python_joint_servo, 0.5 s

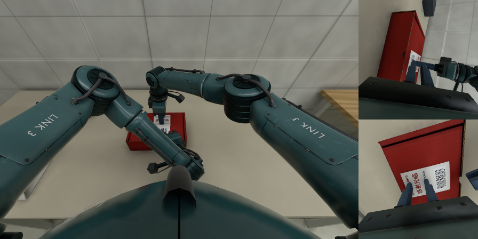R joints 82 -13 -105 38 96 -76 -40, 540 78 93, 0 1 -100, -100 -1 0, 31. L joints 86 -6 -132 104 40 -114 53, 431 69 119, 81 48 -34, 38 0 92, 13. Torso joints 442. Base. Head 0 48. Camera 108 -1 568, 67 0 -74, 0 -100 0
right.servo_j([1.435, -0.228, -1.830, 0.665, 1.683, -1.319, -0.690])
right.gripper.move(0.031)
left.servo_j([1.502, -0.108, -2.311, 1.822, 0.702, -1.998, 0.920])
left.gripper.move(0.013)
torso.move(0.442)
base.move(0.000, 0.000, 0.000)
head.move(0.000, 0.838)

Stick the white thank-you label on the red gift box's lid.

right.servo_j([1.490, -0.093, -1.837, 1.045, 1.645, -1.297, -0.448])
left.servo_j([1.765, 0.346, -2.549, 2.274, 0.299, -1.639, 0.992])
left.gripper.move(0.040)
torso.move(0.443)
